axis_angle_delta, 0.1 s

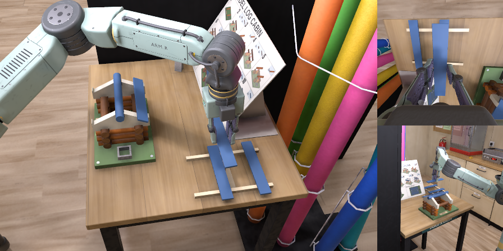R 804 -19 131, 9 -1 -100, -99 11 -9, 29. Base. Camera 536 -541 773, 22 65 -73, 96 -29 3

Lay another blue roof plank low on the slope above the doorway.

position: -4.0 2.9 1.8; rotation: -0.09 -1.00 0.00 2.2; gripper: 0.0
base: 0.0 0.0 0.0
